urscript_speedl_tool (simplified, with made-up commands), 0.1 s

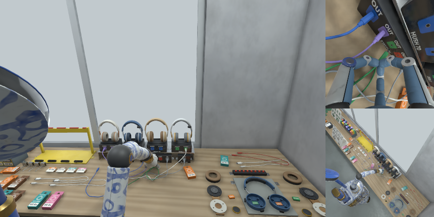R -90 751 987, 14 75 64, 93 -33 18, 1, tips 0 -10 133, 6 2 131, -6 5 134. Base. Camera 784, -1 33 94, 100 4 0

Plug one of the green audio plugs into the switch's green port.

speedl(in_tool([0.000, 0.000, 0.000, 0.00, 0.00, 0.00]), a=5)
rq_move(255)
set_thumb([0.000, 0.000, 0.000])
set_index([0.000, 0.000, 0.000])
set_middle([0.000, 0.000, 0.000])
set_base([0.000, 0.000, 0.00])
